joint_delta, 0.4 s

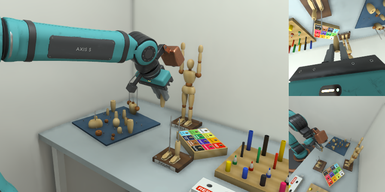R joints 11 -22 121 11 47 -18, 551 -63 234, 58 3 -82, -4 100 1, 18. Camera -200 -627 577, 71 61 -34, 66 -75 2

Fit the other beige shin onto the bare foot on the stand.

R564504506535502427482
